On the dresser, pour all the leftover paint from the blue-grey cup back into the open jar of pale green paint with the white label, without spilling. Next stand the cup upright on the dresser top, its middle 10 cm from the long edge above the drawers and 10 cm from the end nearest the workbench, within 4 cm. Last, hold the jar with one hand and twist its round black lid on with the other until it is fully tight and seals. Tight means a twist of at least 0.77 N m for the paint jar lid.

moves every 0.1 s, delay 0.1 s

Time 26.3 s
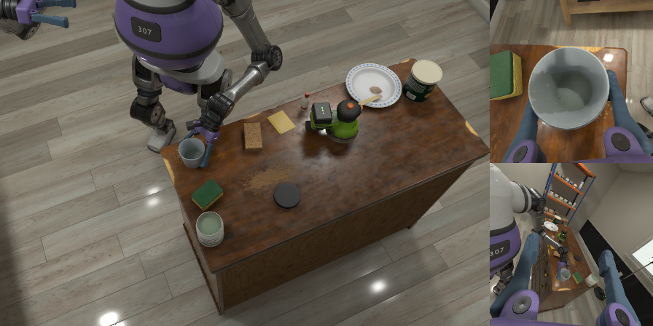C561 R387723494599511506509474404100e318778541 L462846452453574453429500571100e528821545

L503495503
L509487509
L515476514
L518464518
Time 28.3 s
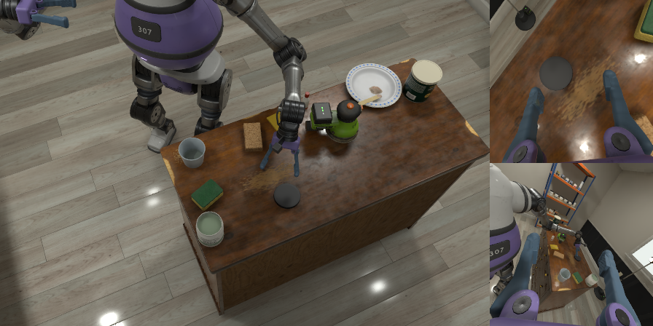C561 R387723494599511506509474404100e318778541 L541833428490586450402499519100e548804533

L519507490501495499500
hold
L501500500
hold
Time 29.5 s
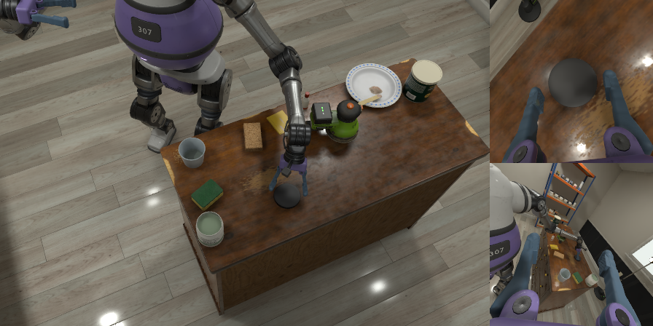C561 R387723494599511506509474404100e318778541 L546848418492587451401500515100e543805524

L499511494
L499507497
hold
hold
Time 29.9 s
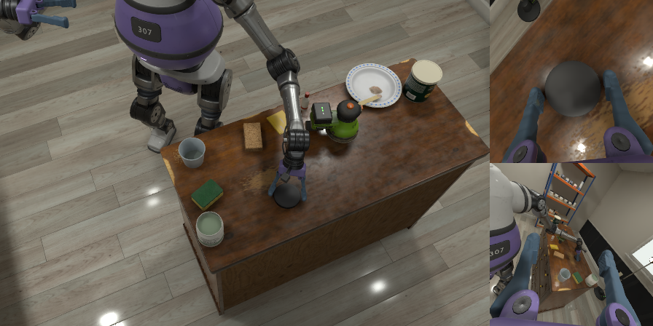C561 R387723494599511506509474404100e318778541 L545851416492587451401500515100e541806523

L500499500500500500460
L500500500500500500460
L500500499500500500460
L500500500
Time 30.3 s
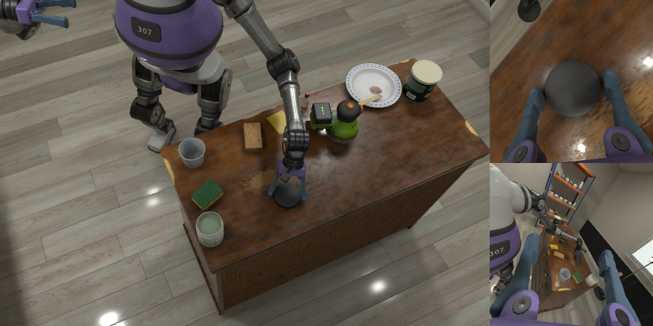C561 R387723494599511506509474404100e318778541 L545851416492587451401500515095e541806523

L500500500500500500460
L500500500500500500490
L500500500500500500490
L500500500500500500490
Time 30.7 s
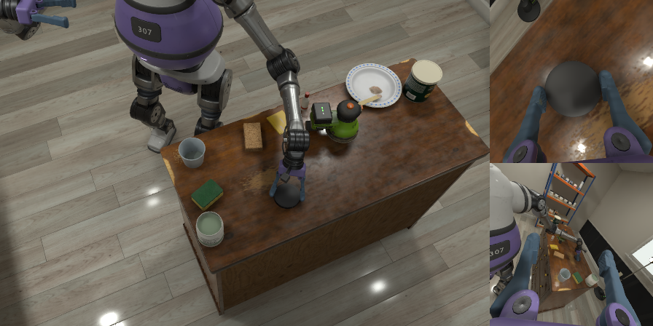C561 R387723494599511506509474404100e318778541 L545851416492587451401500515089e541806523

hold
hold
hold
hold
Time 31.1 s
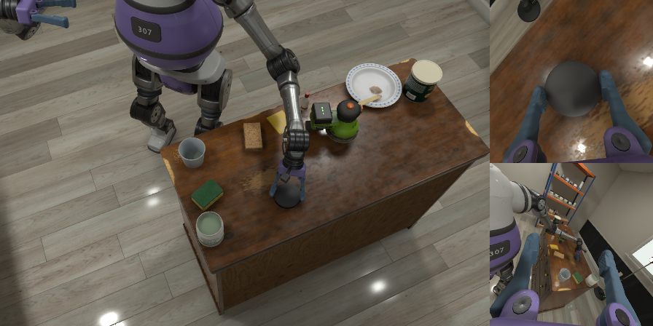C561 R387723494599511506509474404100e318778541 L545851416492587451401500515089e541806523

L500488500
L499476500e504496499
L490466497500502500500e503494495
L479462494500505500500e502492490
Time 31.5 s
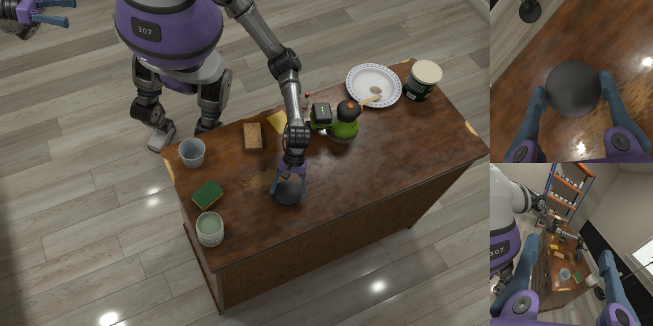C561 R387723494599511506509474404100e318778541 L544844416492587451401500515089e542805523

L468466491500508500500e498492485
L459474488500510500500e492495481
L454479487500511500500e488496479
L452481487500511501500e485496478
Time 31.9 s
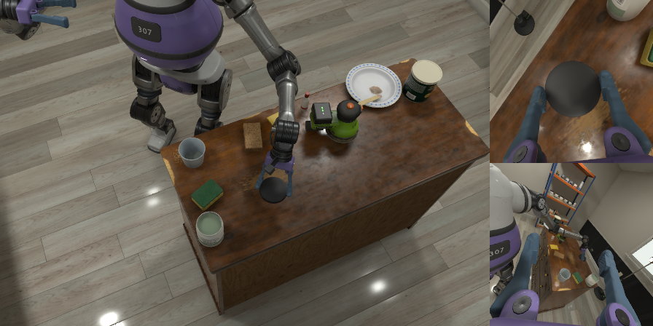C561 R387723494599511506509474404100e318778541 L529830411487587452404500527089e541802517

L452482487500511501500e483496477
L452483487500512500500e481496476
R500500500 L452485487500512500500e479495476
L454488487500511501500e478495478
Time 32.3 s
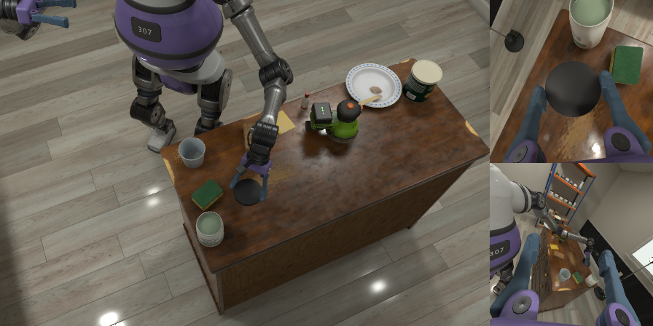C561 R387723494599511506509474404100e318778541 L508822405478587455410500544089e534800506

L463491490500509501500e481496483
L474494493500506500500
L487497497499503500500
L497499499
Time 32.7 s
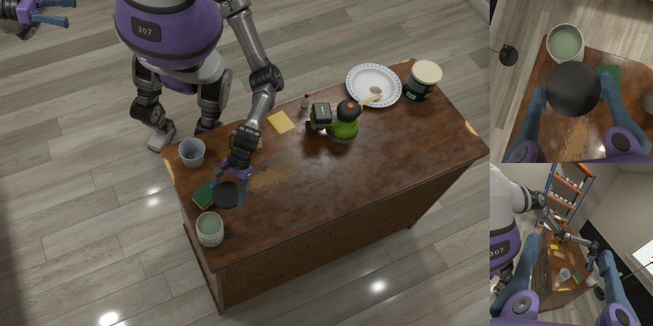C561 R387723494599511506509474404100e318778541 L493819401473587458416500554089e525798498

hold
hold
L495501492
L489501482
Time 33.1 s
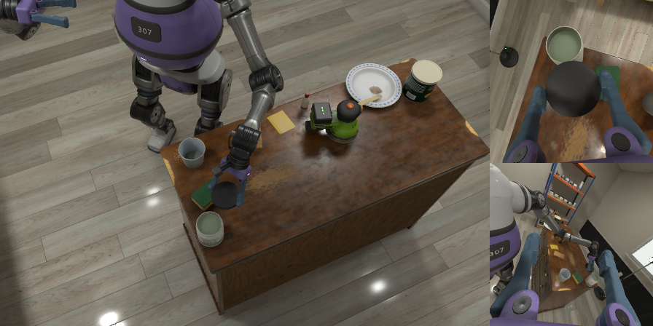C561 R387723494599511506509474404100e318778541 L493819400473586458416500554089e525798498

L482502472
L478502466500500500500
L478503466
L482504469
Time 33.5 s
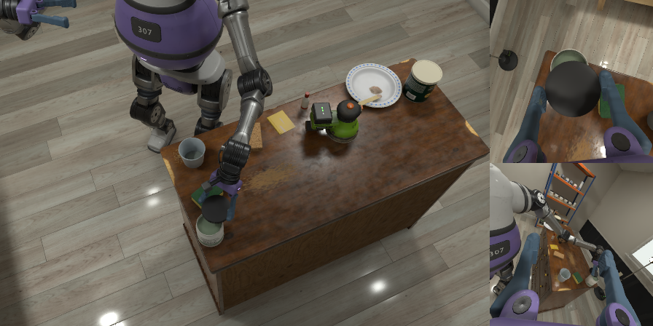C561 R387723494599511506509474404100e318778541 L484820386472587459416499555089e512789486

L489508481
L495513493
L499514499
L500511500
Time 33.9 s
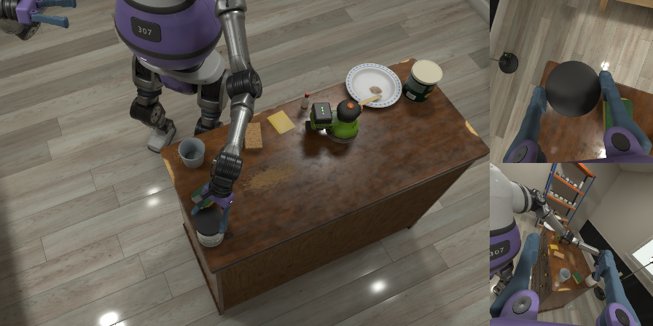C561 R387723494599511506509474404100e318778541 L481825381473587458416500554089e507786483

L501509500
L501509500
L500505500
hold
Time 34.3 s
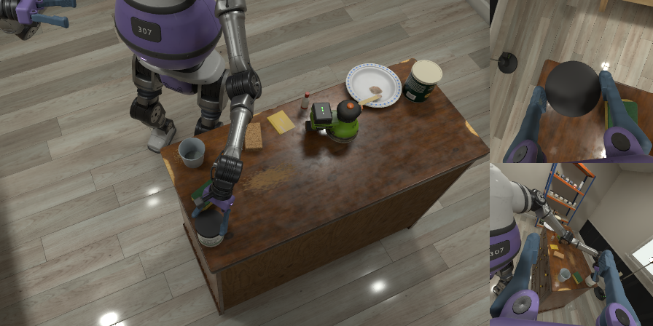C561 R387723494599511506509474404100e318778541 L481828381472587458416500554089e506787483

hold
L500502500500500500511
hold
hold
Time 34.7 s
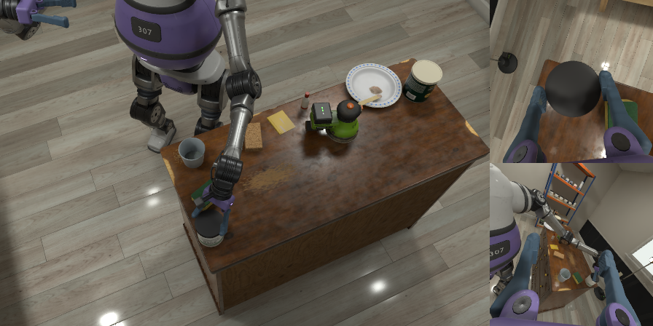C561 R387723494599511506509474404100e318778541 L481828381472586458416500554089e506787483

hold
L502495503e500504502
L504486507
L506481510497500502500
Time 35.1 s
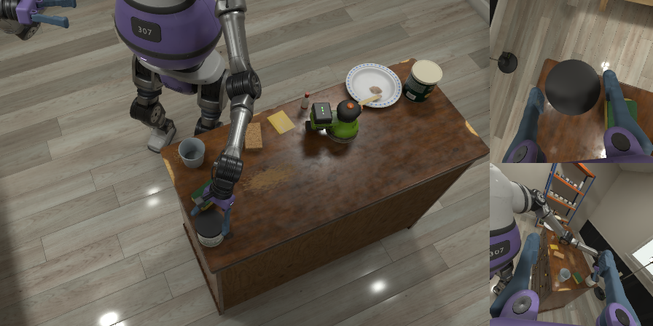C561 R387723494599511506509474404100e318778541 L482825382472586458416500554100e507789484

L509481512493500504500
L508487512490500507500
L506495509487501509500
L505501507486501510500
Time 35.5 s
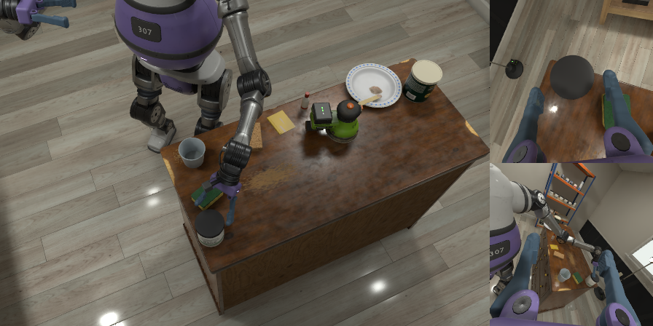C561 R387723494599511506509474404100e318778541 L485820387465576446416500555100e517797493

L505503507486500510500
L505504507486500510500
L505506507486501510500
L505508507486501509500e502521526
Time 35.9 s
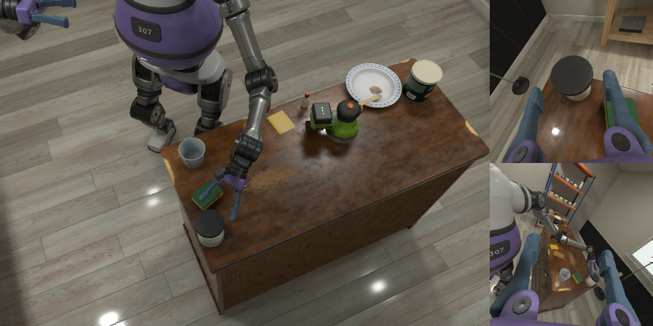C561 R387723494599511506509474404100e318778541 L487821390454557432417500555100e523807506

L505509507486500509500e498520526
L505509508486500510500e496518524
L505510508486500510500
L505513508486500509500
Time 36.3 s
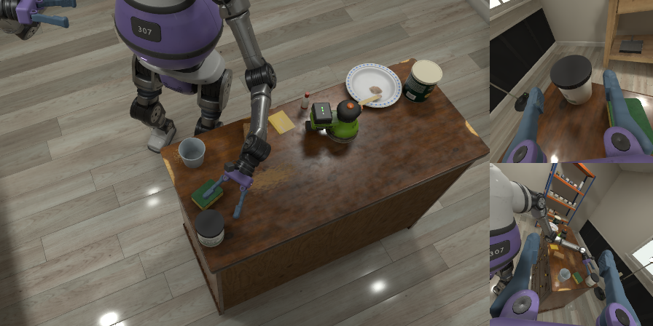C561 R387723494599511506509474404100e318778541 L489825394448534422417500556100e521815517

L505514507486500509500
L505513507488500508500
L504511506489500507500
L503506504492500505500
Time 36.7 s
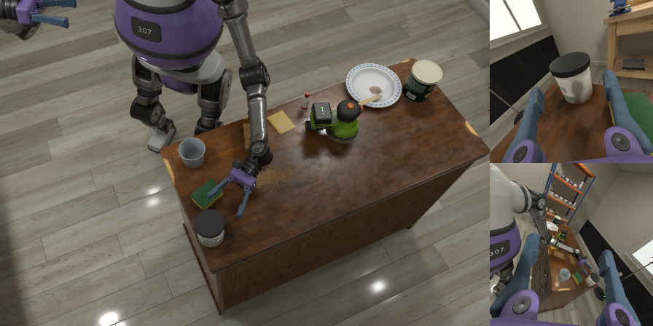C561 R387723494599511506509474404100e318778541 L492831397445514418417500556100e516820521

hold
L499500500
hold
hold
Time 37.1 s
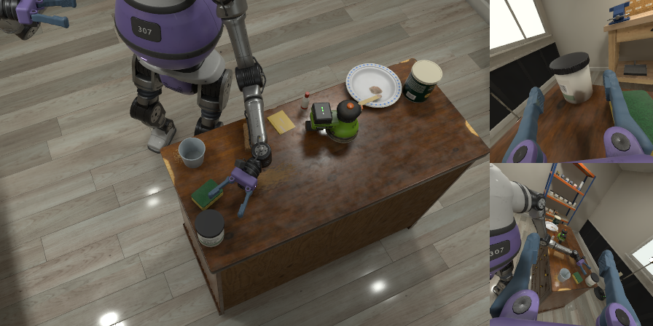C561 R387723494599511506509474404100e318778541 L492832397445508417417500555100e512822522

L495505491
L488510482
L484512477
L483512475
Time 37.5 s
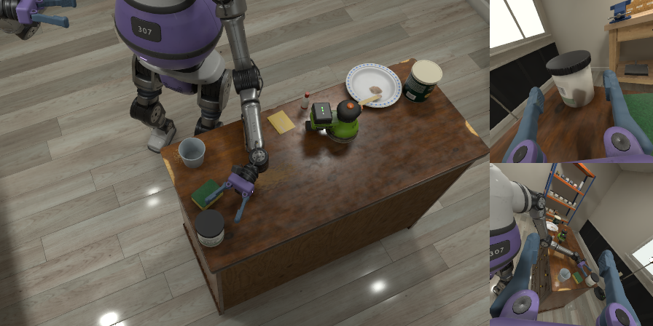C561 R387723494599511506509474404100e318778541 L488835391445508417417500556100e507819515

L484509477
L486506480
L489504483
L490503485
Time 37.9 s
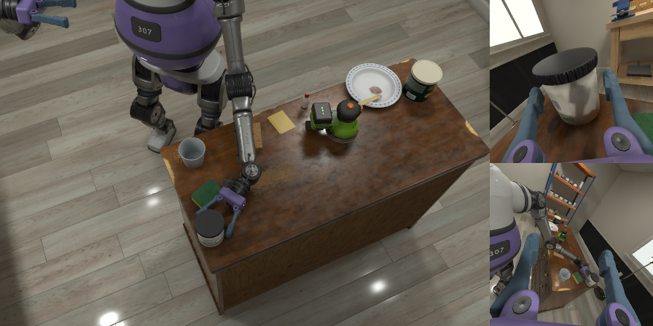C561 R387723494599511506509474404100e318778541 L481838381444508417417500556100e501813504

L494501491
L498500497
hold
L500500500500500500460
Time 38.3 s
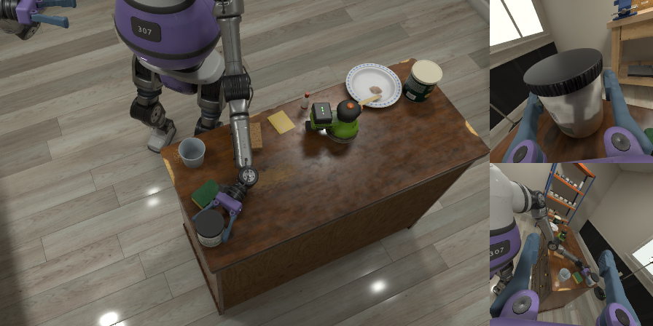C561 R387723494599511506509474404100e318778541 L480839379445509417417500556100e500811501

L500500500500500500460
L500500500500500500460
L500500500500500500460
L500500500500500500490
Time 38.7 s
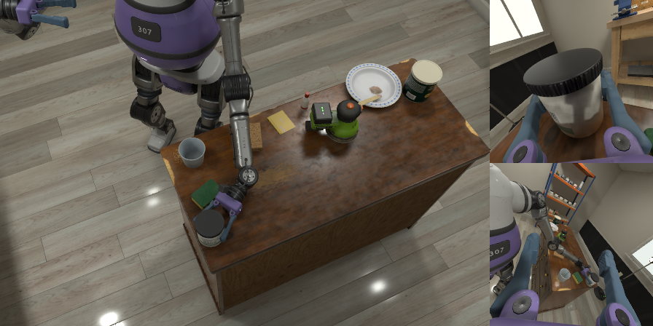C561 R387723494599511506509474404100e318778541 L480839379445509417417500556088e500811501

L500500500500500500490
L500500500500500500490
hold
hold
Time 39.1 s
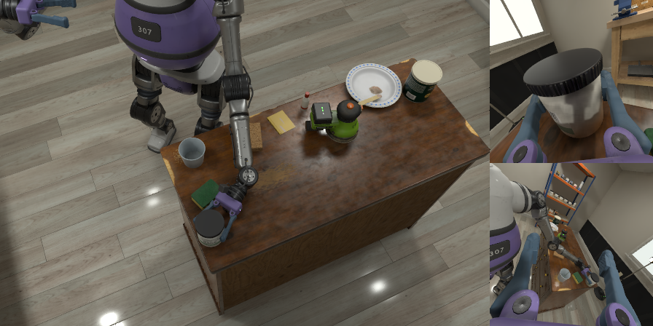C561 R387723494599511506509474404100e318778541 L480839379445509417417500556088e500811501

hold
hold
R502506496496499504500 L500488500
R504513491493498508500 L500474501
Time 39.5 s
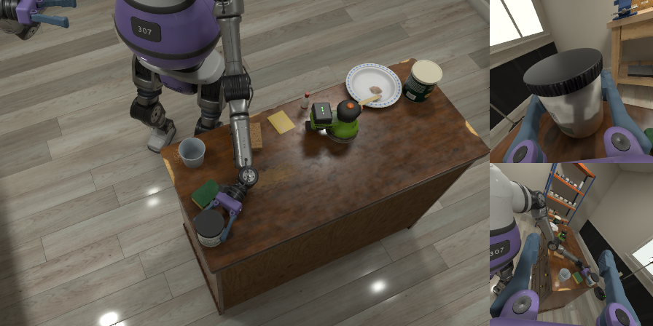C561 R387723494599512506509473404100e318778541 L480839379445509417417500556088e500811501

R506517489490498511500 L494459505499501500500e509511515
R506519488488498513500 L485454514499502500500e511512519
R505520487488497514500 L474462524499503500500e510514523
R506520486488496514500 L465474531499504501500e506515525
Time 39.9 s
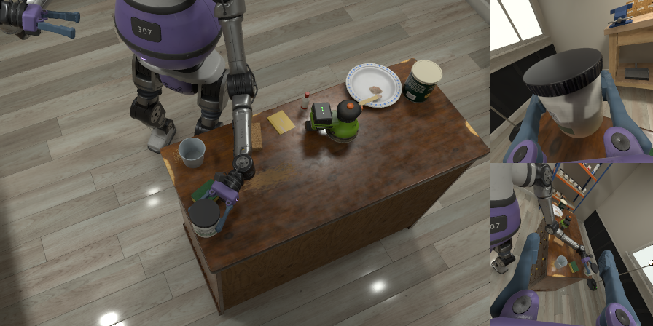C561 R390733487594533506520459411100e321773537 L473821385443510419418501558088e505817510

R506521486489495514500 L461482535500504501500e502515525
R505522486489495514500 L460482536499505501500
R505522486489495513500 L460485536499505501500
R506522486489494514500 L460489536500505501500
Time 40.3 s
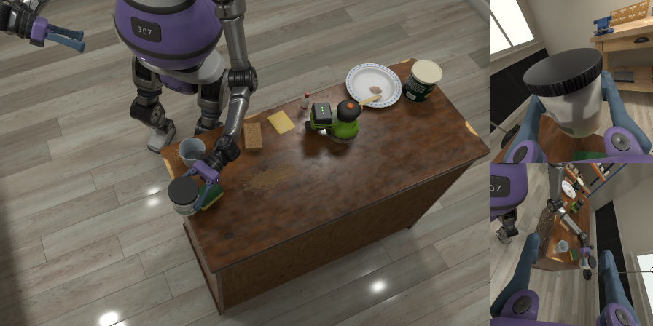C561 R392741482586550506534451420100e323768533 L458816398438509422422500562088e506821519

R506522486489494514500 L459492536500505501500e488511522
R506523486490493514500 L460495536499505500500e483511522
R505524486490492514500 L459497537499505500500e483510523
R505524486490492514500e504485495 L459498537499504500500
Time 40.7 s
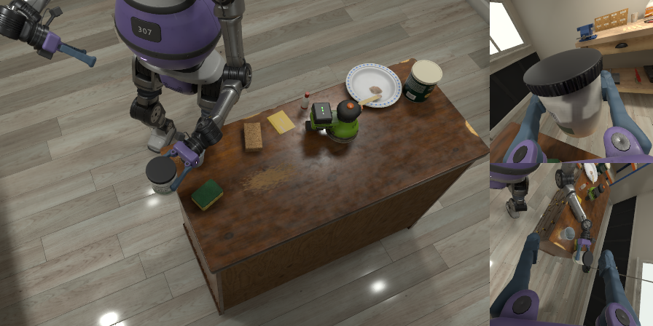C561 R395751475573568506553448433100e327764530 L440814414433509426426500567088e501826528

R505524486491492513500e504482494 L459501537500504500500
R505524486492492513500e509487493 L460504536500505500500
R505526486492491514500e513492492 L461508536500505501500
R505527486493490514500e516494491 L461510536500505501500
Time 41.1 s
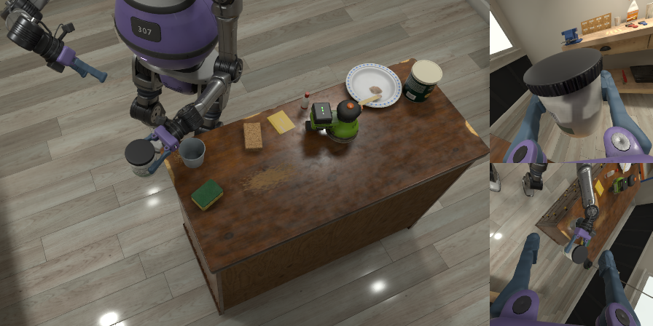C561 R398764468555584504574454450100e332757526 L420816432428509431431500572088e490830542

R505526486493490514500 L461513536500504500500
R505526486493490514500 L463513533500504500500
R505527486494490514500 L470511527500504500500
R506527485495489514500 L480507519500503500500
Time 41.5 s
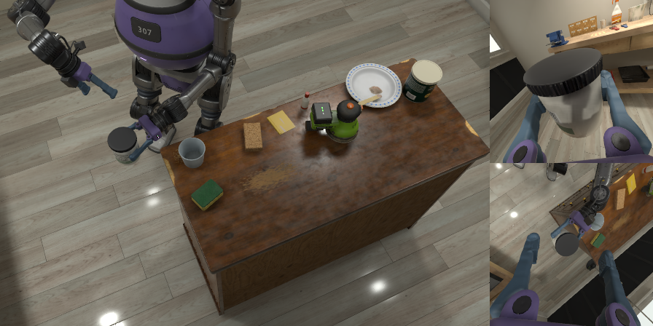C561 R400776461535594503589468467100e340754522 L404822446424509436435500576088e484831551

R506528485496489514500 L490503510
R505528486496489514500
R505528486496489514500
R505527486497489514500
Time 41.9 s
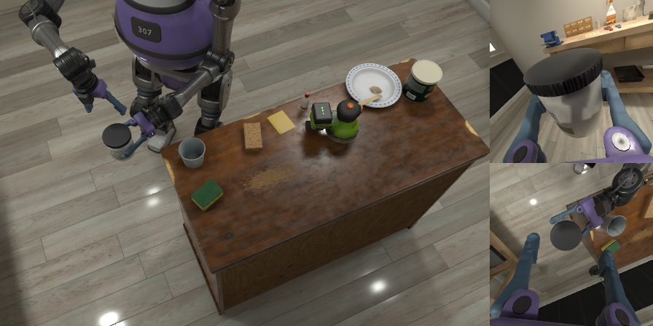C561 R402787455517599502597484483100e348753519 L401823449423509437436500577088e483831552

R504523488498490512500
R503518491498492509500 L500499501
R502510495498496505500
R501503499
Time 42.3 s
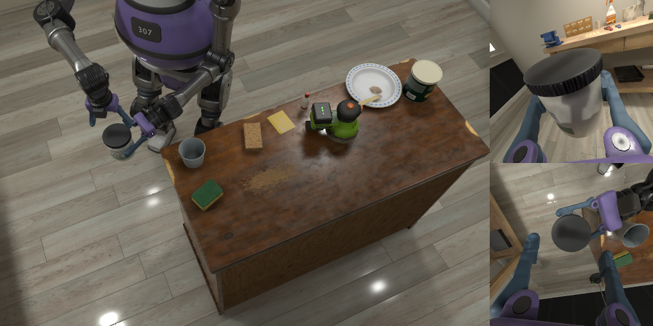C561 R404797451500600501600500497100e360752517 L401823449423509437436500577088e483831552

L500498500
hold
hold
hold
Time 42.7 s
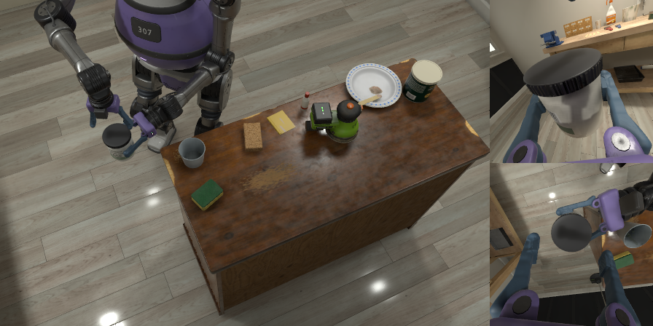C561 R404797450500600500600500497100e361752517 L401823449423509437436500577088e483831552

R500509501
R500519501
R500525500
R500525500
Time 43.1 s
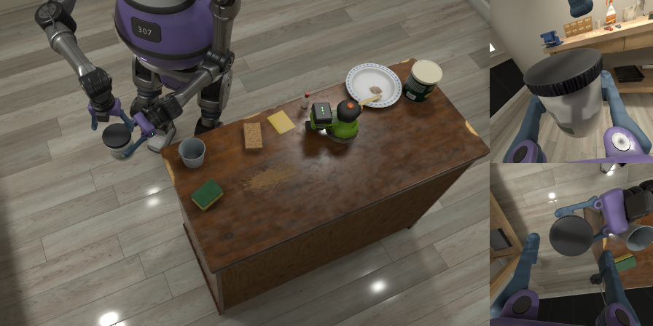C561 R404804451500600500600500497100e360756518 L401823448423509437436500577088e483831552

R500522501
R500517501
R500513500
R500511500
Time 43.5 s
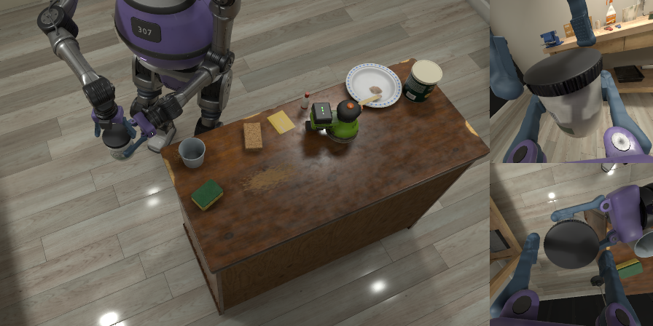C561 R404812451500600500600500497100e360759518 L401823449423509437436500577088e483831552

R501507501
hold
hold
R500499500500500500460
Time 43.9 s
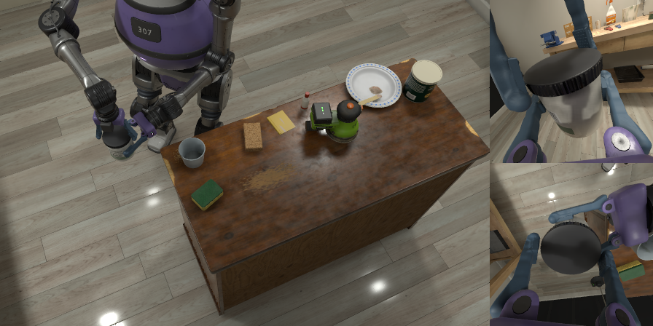C561 R404814451500600500600500497100e360761518 L401823449423509437436500577088e483831552

R499499500500500500460
R500500500500500500460
R500500500500500500490
R500500500500500500490
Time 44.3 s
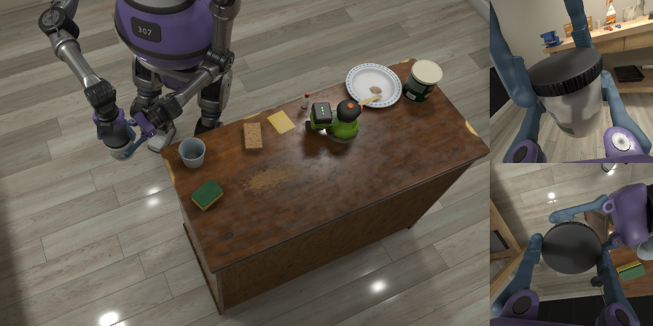C561 R404814451500600500600500497090e360761518 L401823448423509437436500577088e483831552

R500499500500500500490
hold
hold
hold
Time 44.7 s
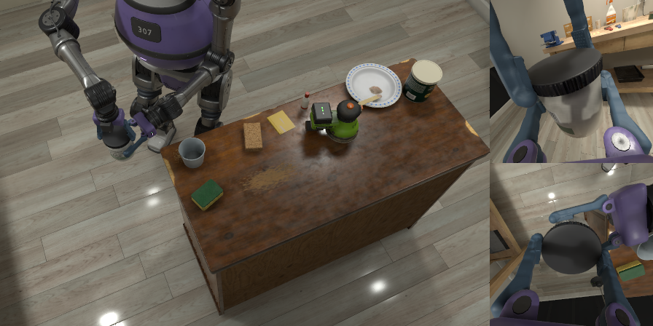C561 R404814451500600500600500497090e361761518 L401823448423509437436500577088e483831552

L500499501499500500500
hold
hold
R500500500500513500500
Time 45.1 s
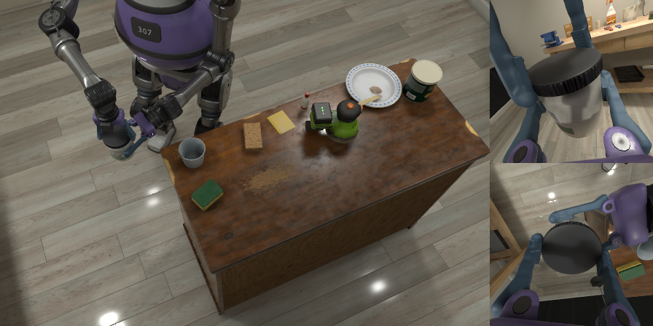C561 R404814451500600500600500497090e360761518 L401823448423509437436500577088e483831552

R500500500500529500500
R500499500500541500500
R500499500500549500500e502505501
R500499500500553500500
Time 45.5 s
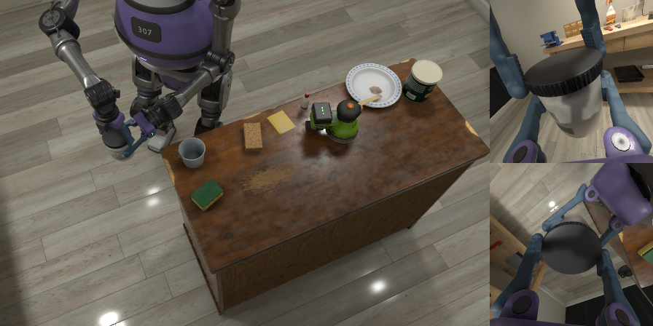C561 R404814451500600500587500451090e361761518 L401823448423509437436500577088e484831552

R500500500500554500500
R500500500500554500500
R500499500500554500500 L501498500
R500499500499554500500
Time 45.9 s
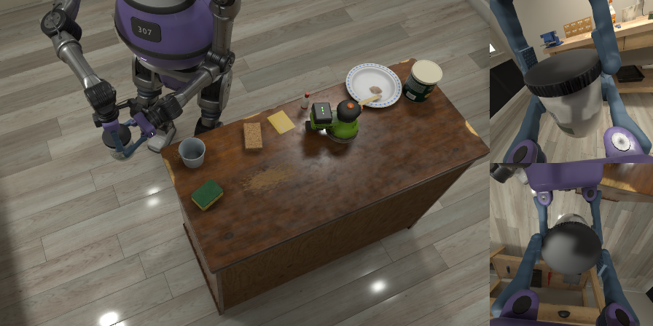C561 R404815451500600501524501403090e362763518 L401823449423509437437500577088e484831552

R500499501499554500500e500507501
R500499501500554500500
R500500500500554500500 L500499501
R500500500500554500500
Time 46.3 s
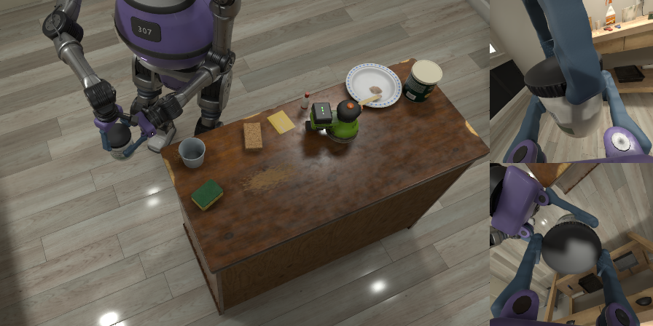C561 R404814451500600501437501422090e362765519 L401823449423509437437501577088e484831552

R500499500500554500500 L500498500
R500499500499553501500
R500499501499553501500
R500500501500554500500e503508501
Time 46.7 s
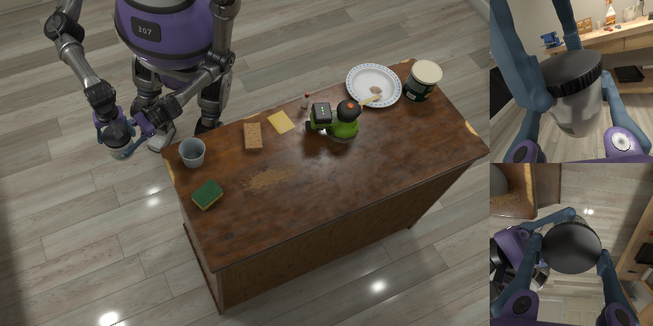C561 R404814451500600500400500493090e362767519 L401822449423508437437500577088e484831552

R500500500500554500500 L500499500
R500500500500554501500 L498499498
R500499501500553501500 L497498498
R501499502500549500500 L497498498
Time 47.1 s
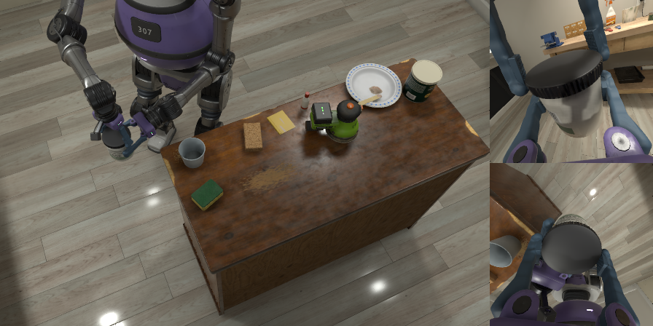C561 R403814450500600500420500560090e364769520 L401823448423508437437500577088e484831551

R502499502500544500500 L497499497e500500495
R503500502501539500500e501499501
R504500502501533499500
R503499502501528499500 L498498498
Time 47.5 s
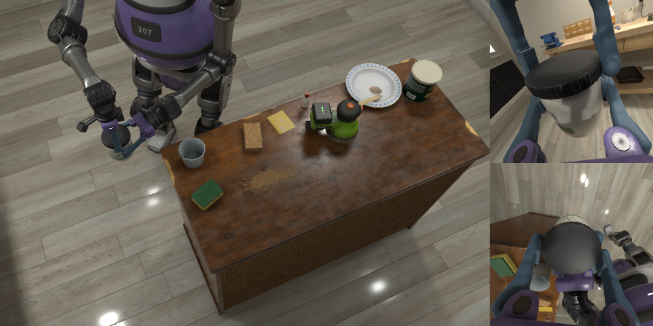C561 R403815450499600499472501596090e364770520 L400823448422508437437500578088e485831550

R503499502501526499500
R504499502501523500500
R504499502501521500500
R503500502501520499500
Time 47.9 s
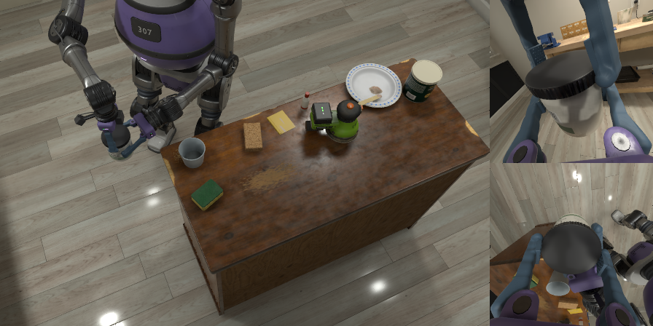C561 R403814450499600499506501600090e364770520 L400822448420509440440499580088e487831548

R503500502501517499500
R504500503501511499500
L498498497499496500490
R505499503 L498498497499497500490
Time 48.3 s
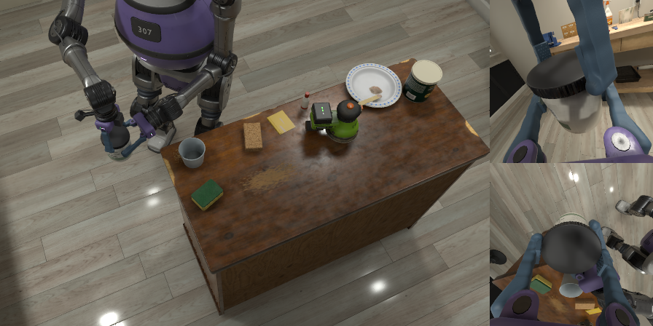C561 R402814450499600498520502598090e364771520 L400822448422509439438499579085e486831549

R505499503 L498498497499497499490
hold
hold
R505499503502505499500 L498499497
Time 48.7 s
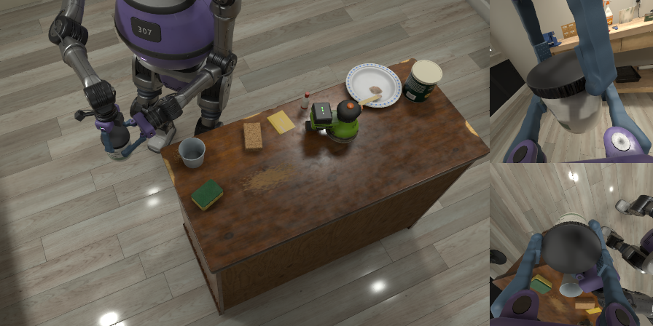C561 R402814450499600498520502598090e364771520 L400822448422509439438499579085e486831549

R505499503502509499500
R505499503502511498500
R505499503502512498500
hold
